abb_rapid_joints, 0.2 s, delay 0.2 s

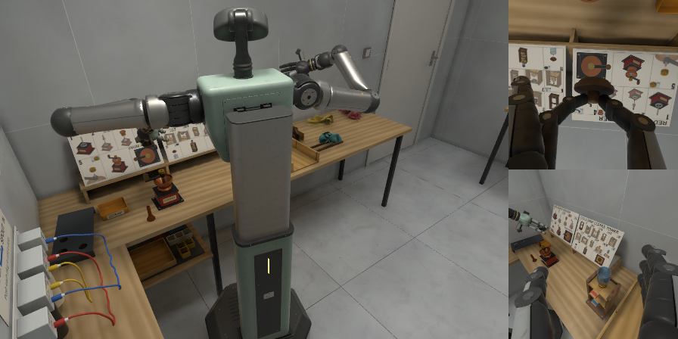R joints 5 71 27 109 -67 33 152, 521 -340 568, 51 79 -34, 85 -52 6, 126, tips 0 -75 145, 23 74 147, 0 74 147, -23 74 147. L joints 79 86 -92 137 -51 -47 46, 500 371 337, 70 12 -71, -18 98 -1, 11, tips 0 15 144, 23 -89 140, 0 -14 146, -23 -89 140. Torso joints 870. Base. Camera -975 297 997, 81 -26 -52, -32 -95 -3
T_ROB_R: MoveAbsJ [5.4,70.7,27.1,109.1,-67.0,32.6,151.7], vmax, fine, tool0;
T_ROB_R: g_MoveTo 126.1;
T_ROB_R: Set_thumb [0.0,-75.3,145.1];
T_ROB_R: Set_index [23.0,73.7,146.7];
T_ROB_R: Set_middle [0.0,73.7,146.7];
T_ROB_R: Set_ring [-23.0,73.7,146.7];
T_ROB_L: MoveAbsJ [78.9,86.1,-91.8,137.2,-50.9,-46.8,45.5], vmax, fine, tool0;
T_ROB_L: g_MoveTo 11.4;
T_ROB_L: Set_thumb [0.0,15.4,144.3];
T_ROB_L: Set_index [23.0,-89.2,139.9];
T_ROB_L: Set_middle [0.0,-13.7,145.8];
T_ROB_L: Set_ring [-23.0,-89.3,139.8];
Set_torso [870.2];
Set_base [0.0,0.0,0.0];

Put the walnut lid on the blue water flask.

T_ROB_R: MoveAbsJ [5.2,70.5,27.3,109.1,-67.1,32.5,151.6], vmax, fine, tool0;
T_ROB_R: Set_index [23.0,73.6,146.8];
T_ROB_R: Set_middle [0.0,73.6,146.8];
T_ROB_R: Set_ring [-23.0,73.6,146.8];
T_ROB_L: MoveAbsJ [88.6,72.7,-91.5,136.7,-59.4,-39.1,47.8], vmax, fine, tool0;
T_ROB_L: g_MoveTo 0.0;
T_ROB_L: Set_thumb [0.0,4.2,139.9];
T_ROB_L: Set_index [23.0,-89.7,139.2];
T_ROB_L: Set_middle [0.0,3.8,138.2];
T_ROB_L: Set_ring [-23.0,-89.9,139.6];
Set_torso [871.1];
